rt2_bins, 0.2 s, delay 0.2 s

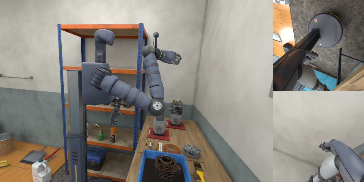R 516 -111 686, 51 86 -1, 85 -51 -13, 96, tips 15 -12 123, 21 106 124, 4 106 125, -13 107 122, -28 104 102. L 199 150 119, 26 -88 -40, 57 -20 80, 96, tips 15 12 123, 21 -106 124, 4 -106 125, -13 -107 122, -28 -104 102. Base. Camera 116 -969 602, 20 96 -18, 98 -19 5

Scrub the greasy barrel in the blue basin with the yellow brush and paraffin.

0 144 107 90 104 127 125 0 128 128 128 128 128 128 128 128 128 128 128 128 128 128 128 128 128 128 128 128 128 0 128 128 128 128 128 128 128 128 128 128 128 128 128 128 128 128 128 128
